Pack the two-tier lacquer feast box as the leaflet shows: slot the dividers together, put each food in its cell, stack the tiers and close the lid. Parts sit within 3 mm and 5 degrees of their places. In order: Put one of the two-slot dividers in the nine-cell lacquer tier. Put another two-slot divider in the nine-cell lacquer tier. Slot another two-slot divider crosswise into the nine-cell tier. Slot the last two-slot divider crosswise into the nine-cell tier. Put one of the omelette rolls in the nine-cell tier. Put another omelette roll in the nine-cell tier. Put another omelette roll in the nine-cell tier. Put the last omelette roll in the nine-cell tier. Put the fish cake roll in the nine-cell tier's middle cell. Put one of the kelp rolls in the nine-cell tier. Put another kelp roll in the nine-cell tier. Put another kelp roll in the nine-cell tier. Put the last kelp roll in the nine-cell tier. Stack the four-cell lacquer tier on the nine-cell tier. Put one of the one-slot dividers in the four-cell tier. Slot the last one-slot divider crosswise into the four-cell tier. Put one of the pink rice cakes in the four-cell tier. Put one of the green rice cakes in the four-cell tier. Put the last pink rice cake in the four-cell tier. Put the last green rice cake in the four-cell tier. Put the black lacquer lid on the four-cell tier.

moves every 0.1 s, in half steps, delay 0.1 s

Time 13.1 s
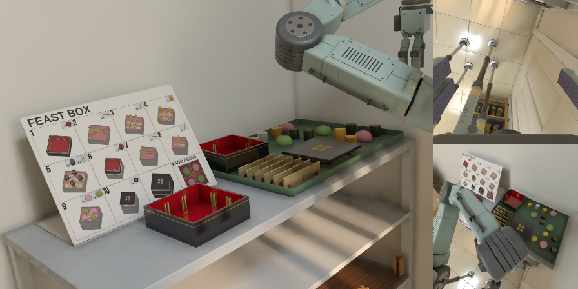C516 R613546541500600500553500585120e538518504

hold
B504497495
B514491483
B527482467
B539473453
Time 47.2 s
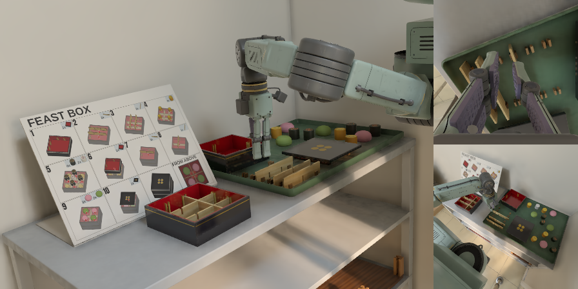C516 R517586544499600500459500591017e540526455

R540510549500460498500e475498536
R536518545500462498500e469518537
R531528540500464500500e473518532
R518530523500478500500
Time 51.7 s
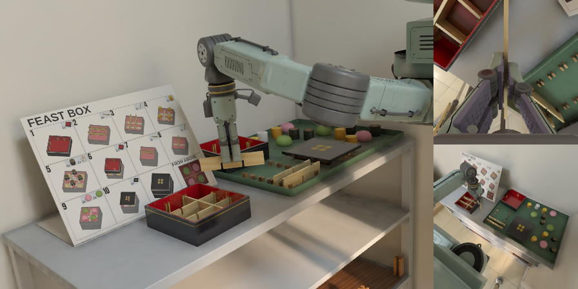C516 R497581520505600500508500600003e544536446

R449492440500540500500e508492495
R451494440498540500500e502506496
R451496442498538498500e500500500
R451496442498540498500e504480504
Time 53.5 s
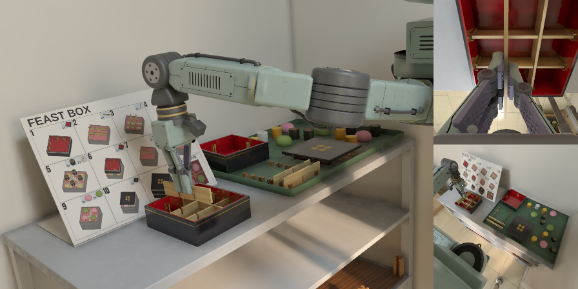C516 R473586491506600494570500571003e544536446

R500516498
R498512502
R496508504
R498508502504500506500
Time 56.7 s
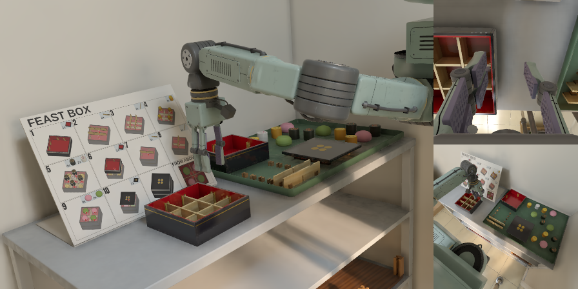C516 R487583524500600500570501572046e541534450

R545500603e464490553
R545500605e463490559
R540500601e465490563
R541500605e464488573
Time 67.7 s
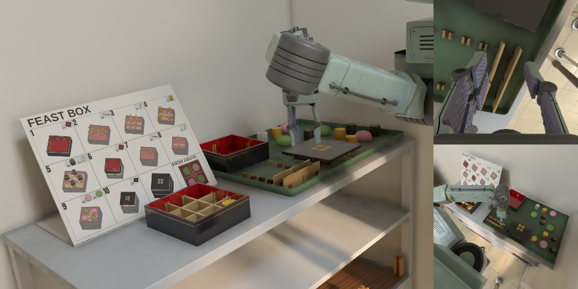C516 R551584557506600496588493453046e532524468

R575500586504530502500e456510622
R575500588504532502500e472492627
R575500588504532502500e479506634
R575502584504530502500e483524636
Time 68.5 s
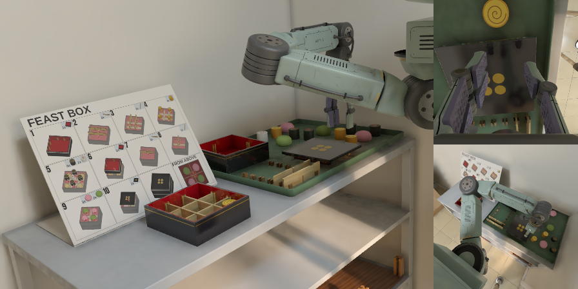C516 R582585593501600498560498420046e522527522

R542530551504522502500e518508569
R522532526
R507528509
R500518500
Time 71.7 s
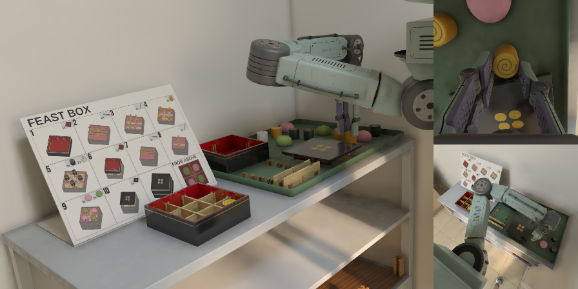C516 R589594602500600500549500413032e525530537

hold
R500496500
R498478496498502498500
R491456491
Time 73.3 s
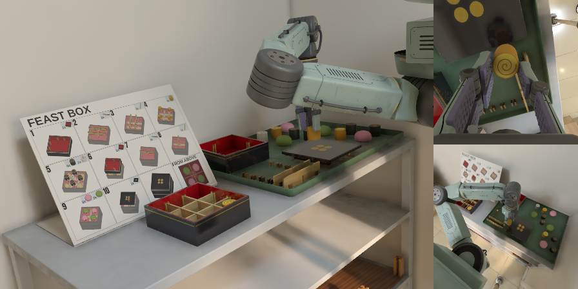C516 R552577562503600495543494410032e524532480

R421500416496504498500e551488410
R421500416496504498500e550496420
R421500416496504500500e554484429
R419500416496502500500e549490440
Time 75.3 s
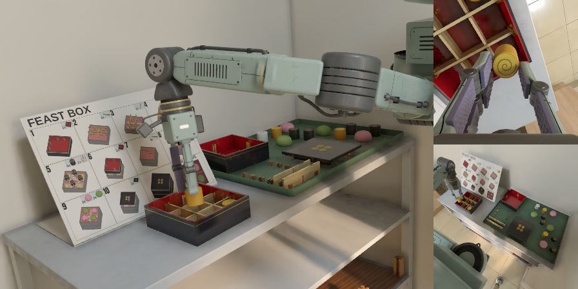C516 R475582480507598484533482407032e548531444

R498500502
hold
hold
hold
hold
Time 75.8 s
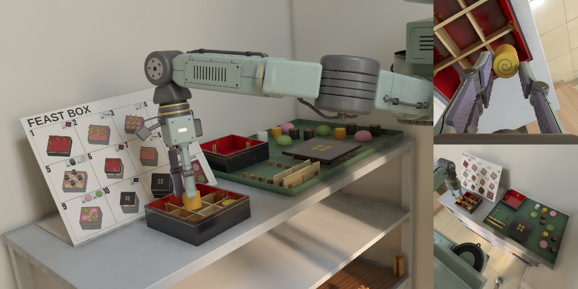C516 R475583480506598483532482407032e548532444

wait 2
R502514498
R504530496500498500500
R503542492
R503544492e505518490
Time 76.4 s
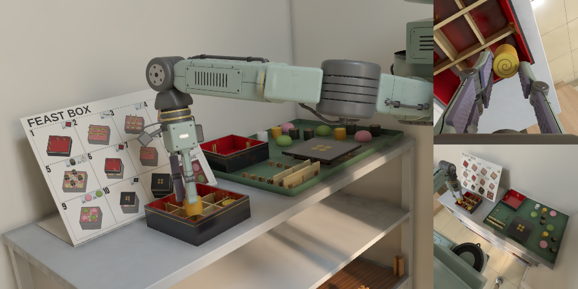C516 R475587480506598483533482407032e548533443

R503540494e505512492
R502528496502500500503
R500516496
R500506498500500500500
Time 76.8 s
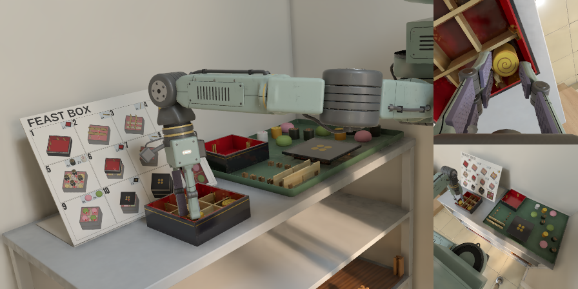C516 R475594479506598484533483407035e549536441

hold
hold
R500480500
R502462504500500500510
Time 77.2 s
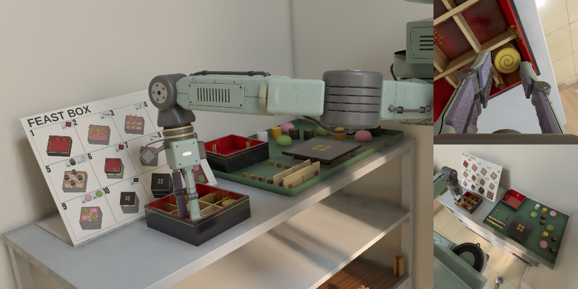C516 R475594478506598483533482407035e549537441

R520454524502494500500
R540460551502486500500e506472503
R556472574502480502500e506474503
R565482587502478502500e502482504
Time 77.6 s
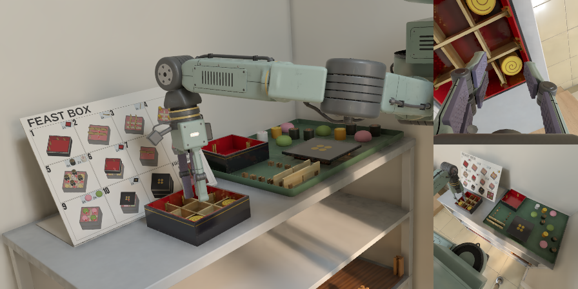C516 R481586485507599485539483409045e550533442

R570492593504478500500e499488506
R570496593504478500500e495486510
R572500592504478500500e491486515
R572500592502478500500e486486519
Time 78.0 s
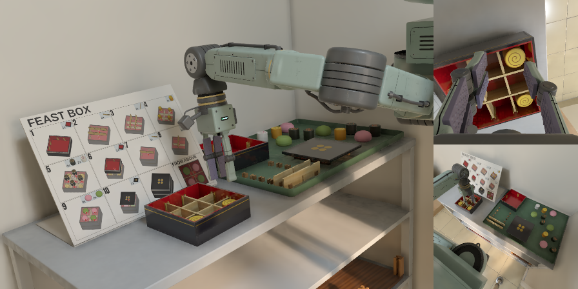C516 R495584504507599488553486416045e550529443

R572500594504478502500e482486524
R572500596504478502500e478482530
R572500592504478500500e477480534
R572500594504478500500
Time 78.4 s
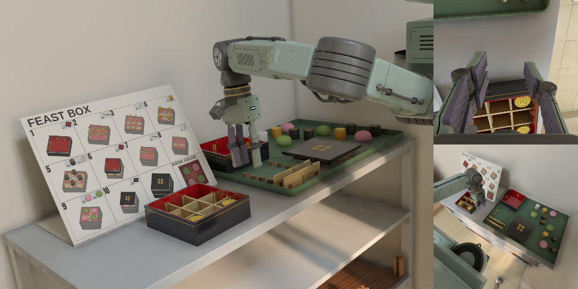C516 R510584524507599490566488426045e547525448

R572500594504478502500e459508543
R570500595504478502500e456510550
R570500593504478500500e459498560
R572500592502478500500e453506568
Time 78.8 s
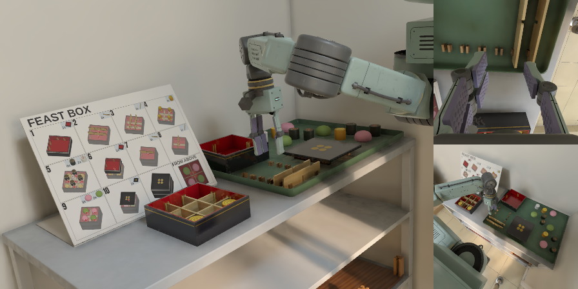C516 R525584543507600494577491437045e539525457

R572500592502478502500e452508576
R570500595502478502500e453510584
R572498594504478502500e457506592
R572500592502480502500e464502597
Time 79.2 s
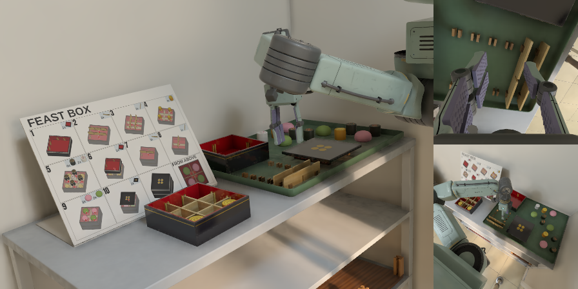C516 R540584563506600495586492450045e529525473

R572500592502478502500e467510607
R570500593502478502500e475506610
R570500595504478502500e481510616
R570500593502478504500e490508617
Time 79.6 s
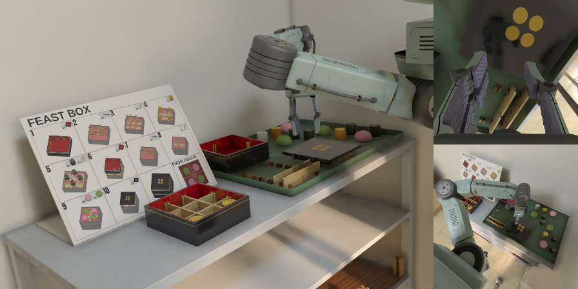C516 R555584582505600497593494464045e522526495

R572500590502478504500e504496616
R572500592502478502500e512500619
R570500591502478502500e516514617
R570504591502478502500
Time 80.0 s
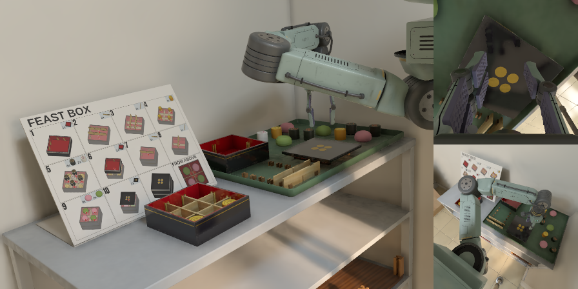C516 R570584602503600498598497479045e523526521

R568508589502478504500
R563512585502480504500
R556522574502482502500e541496583
R541532555502486502500
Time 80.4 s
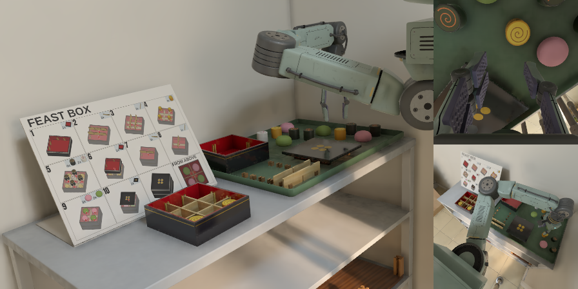C516 R584586620501600499600499494045e529527544

R521532530502492502500
R505528510
R498518500
hold
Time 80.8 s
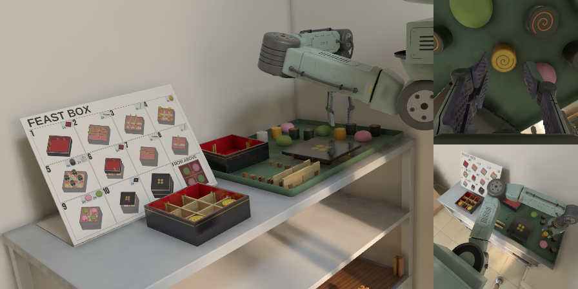C516 R588592625500600499600500499045e534528553

hold
hold
R499510506
R497520512
R497526512
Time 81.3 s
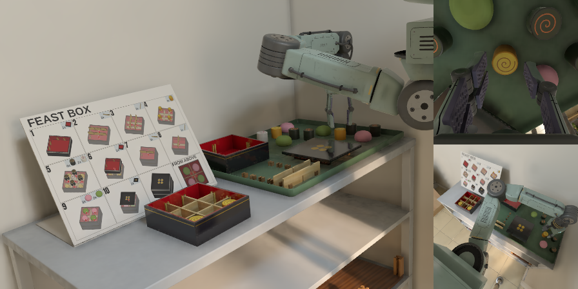C516 R587594626500600500600500499045e533529553

R499522506500498500500
R500512500
R500504500
hold
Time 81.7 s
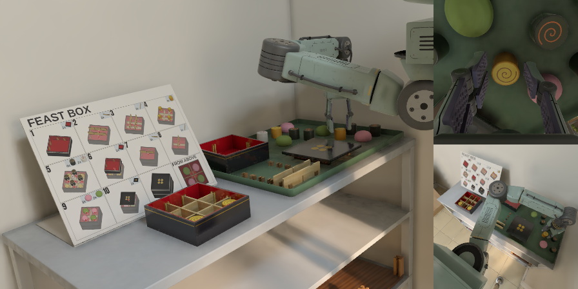C516 R587597627500600500600500500045e533532555

R500500500500500500487
hold
hold
hold
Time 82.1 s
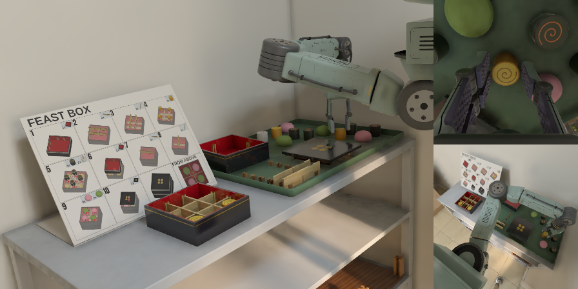C516 R587597627500600500600500500036e533532555

R500500500500500500496
hold
hold
hold
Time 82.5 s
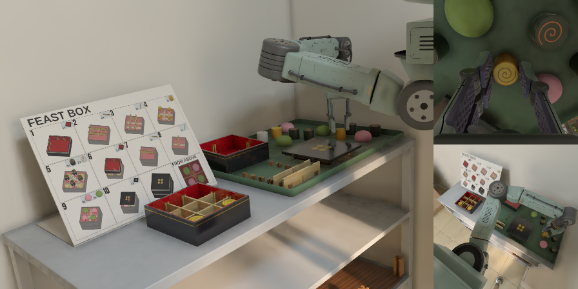C516 R587597627500600500600500500032e533532555

hold
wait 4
R498486500
R498474500e501484494
R498478500e502484496
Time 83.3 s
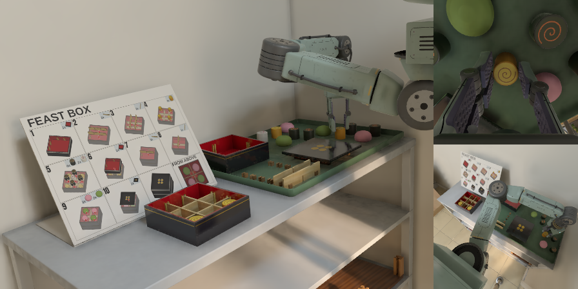C516 R587596627500600500600500500032e533531555

R500492500
hold
hold
R498478496500496498500
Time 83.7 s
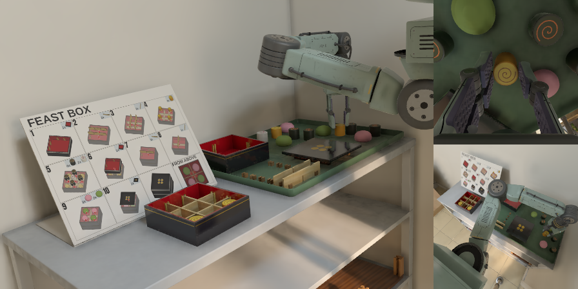C516 R587594627500600500600500500032e534529554

R491456491500490498500
R476440476502486498500
R461440459500482498500e474496448
R441450441500478496500e462508427
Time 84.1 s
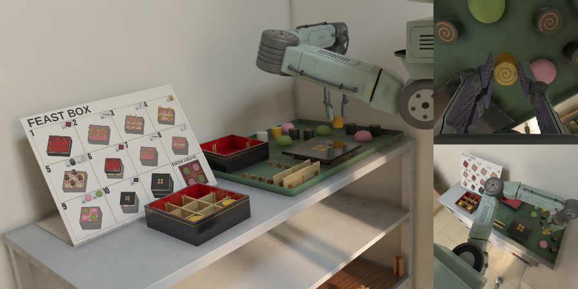C516 R584584624501600501600499507032e532526550

R428464428500476496500e458504407
R421478418500476496500e461500393
R421488416500476498500e467506390
R421496418500476498500e475510390
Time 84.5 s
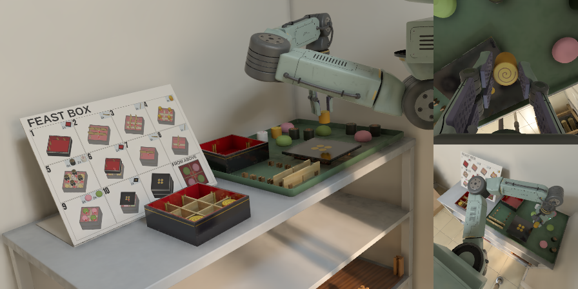C516 R569578608504600502597496524032e524527532

R421498418500476496500e483508387
R421500418500478496500
R419502416500476496500e497514388
R419502416500476498500e509500387
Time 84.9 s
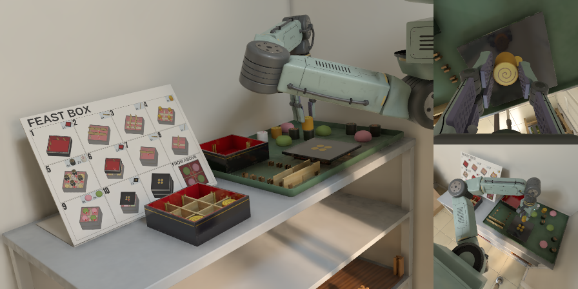C516 R553577591506600503592493540032e520529508

R419500418500476498500e515502390
R423500420500478498500e518512400
R419500418500476496500e522518404
R419500418500476498500e527514410
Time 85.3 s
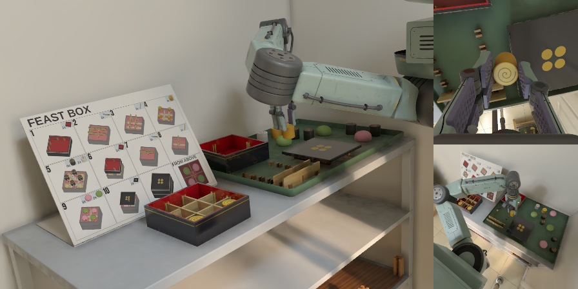C516 R536577574507600505583491555032e523532485

R421500418500476498500e529514417
R419500416502476498500e532516423
R419500418502476498500
R419500418502476498500
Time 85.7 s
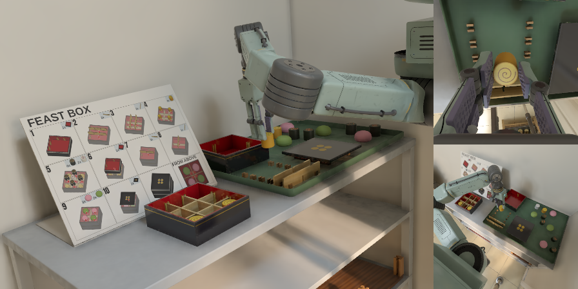C516 R519577557508599508572488568032e529535467

R421500420500476500500e530514447
R421500420502476500500e530508453
R421498416502476500500e529506459
R421500418502476498500e523508468
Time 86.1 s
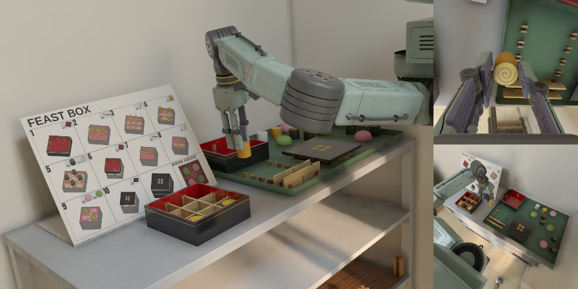C516 R503577540508599512559486580032e535539455

R421502420502476498500e518506476
R421504422502476500500
R423506420502476500500
R430512430502480500500
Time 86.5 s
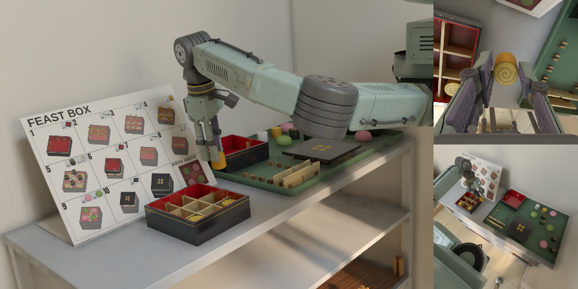C516 R486578523507599515544484588032e540541449

R441516439500482500500e503508494
R456522457500486500500e505504494
R472524474500490502500
R487518489500494502500
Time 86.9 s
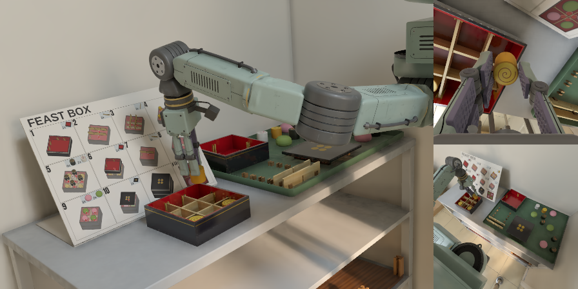C516 R475582511506598517533482593032e541543447

R496506496
hold
hold
R500514502
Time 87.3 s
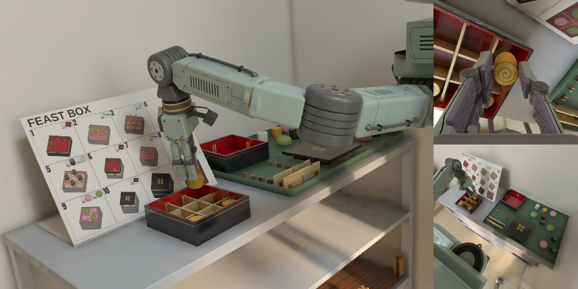C516 R474583510505598517531482593032e541544447

R500530504498500500500
R503542508
R503544510
R502538506
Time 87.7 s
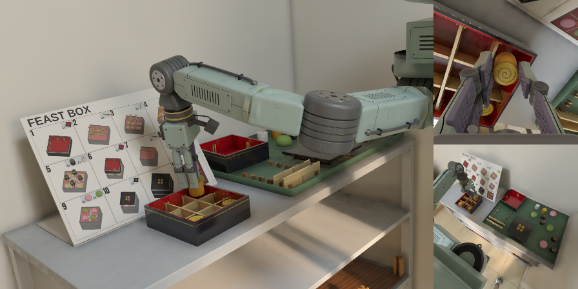C516 R475590512505599516532483593032e541547447

R502526504500500500503
R500514502
hold
hold
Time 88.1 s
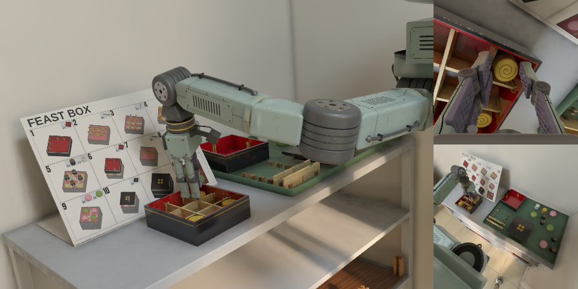C516 R475594512505599516531483593035e541551446

hold
R500480500e502484500
R502462506500500500511e498476504
R514454529500492500500e497468508
R529462558498486500500
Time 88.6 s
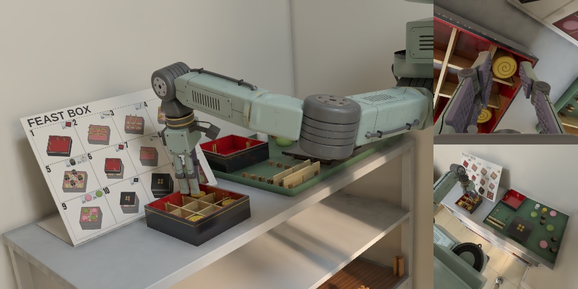C516 R475590513505599516531483593035e540548447

R541472583496480500500
R546482599496478500500
R549492604498478500500e473474540
R551496608498476500500
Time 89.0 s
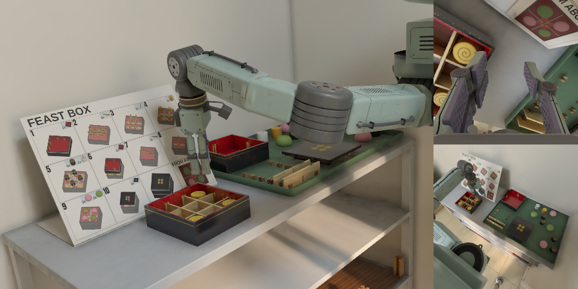C516 R482584528503599514519486597046e537543451

R553498606498476500500
R551500604496478498500e467478559
R549500604496478498500e467472567
R551500608498476500500e468474575
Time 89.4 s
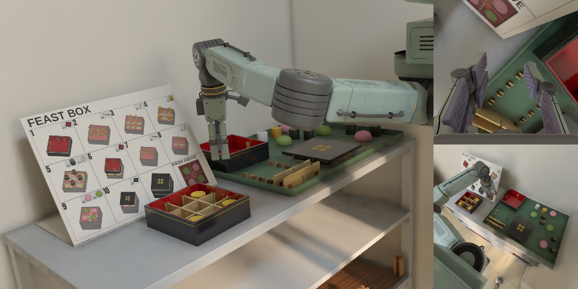C516 R493584550500599512503488599046e531538462

R549500604498476500500e472478575
R551500606498476500500e473476585
R551500606498478498500e476476592
R551500604498478498500
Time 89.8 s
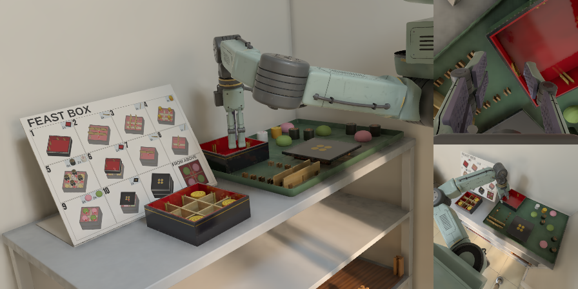C516 R503584573498600509485491598046e524532479

R551500606498476498500
R551500604498476500500
R551500604498478500500e499484606
R551498606498478500500e507480610
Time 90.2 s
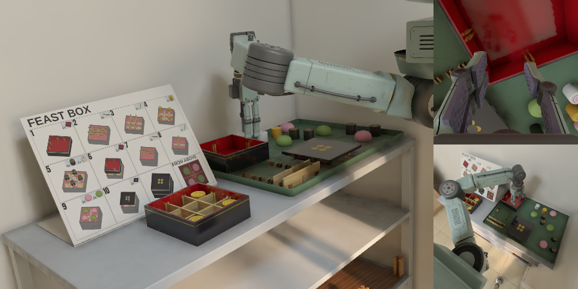C516 R514584595498600506469493595046e521529501

R549500604498478498500e511490609
R551500606498476498500e517496613
R551502604498476498500e523500610
R551504604498478500500e531504610
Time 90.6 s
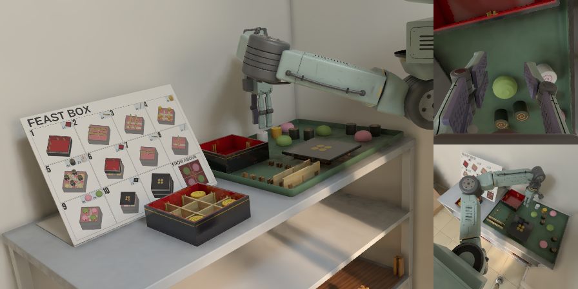C516 R524584617498600503454496588046e523526525

R551508604498478500500e537510609
R546514597498478498500e540514601
R539522581500480498500
R529530562500484500500
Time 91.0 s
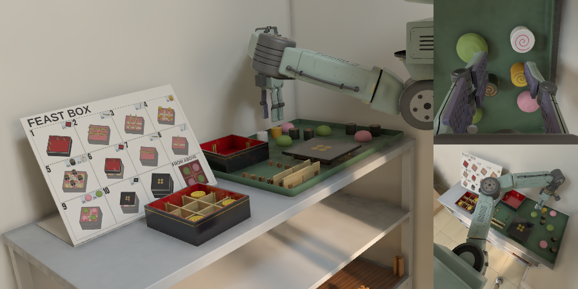C516 R535585638499600500440499580046e531528548

R515534535
R503530512502498500500
R498518500
hold
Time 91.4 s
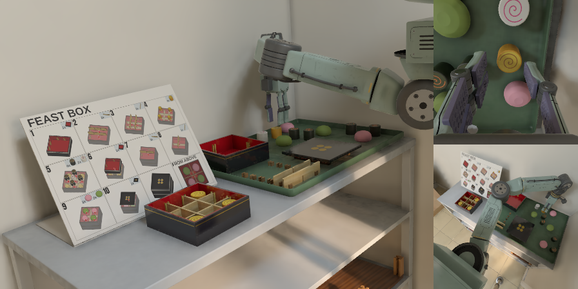C516 R539592647500600500434500575046e534532557

hold
R492510501
R486520501
R488526501
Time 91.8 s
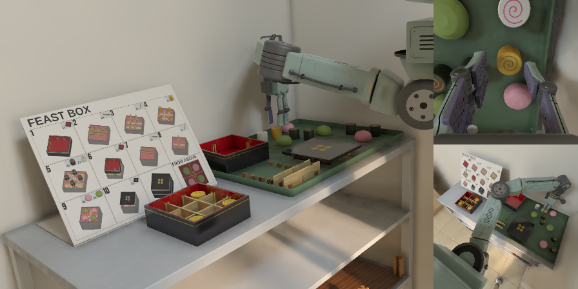C516 R539593647500600501434499575046e534533556

R496522500
R500514500
hold
hold
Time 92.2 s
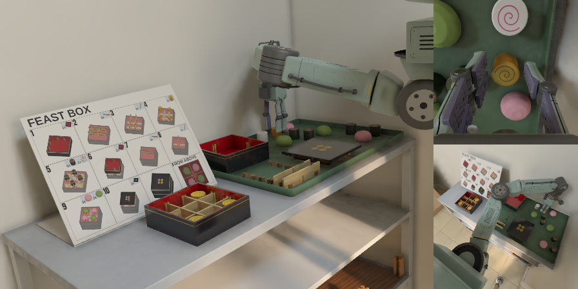C516 R537597647500600501434499575046e533536556

R500498500500500500487
hold
R500500500
hold
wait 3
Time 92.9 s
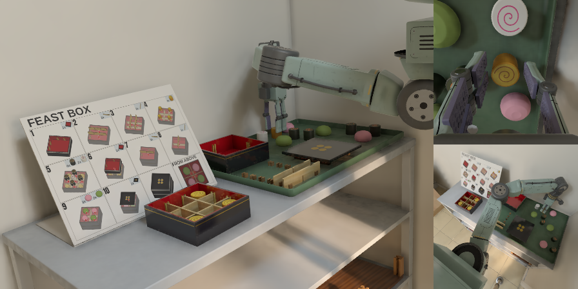C516 R537597647500600501434499575044e533536556

hold
hold
R500500500500500500497
hold
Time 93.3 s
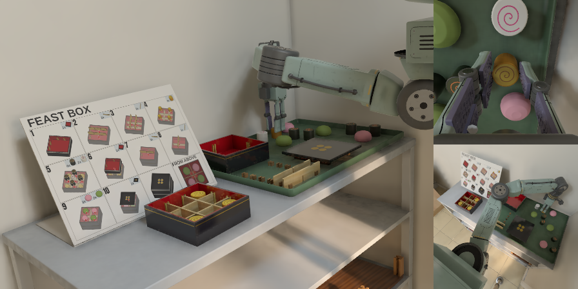C516 R537597647500600501434499575033e533536556

hold
hold
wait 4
R502486500e504488502
R502474502e508478503
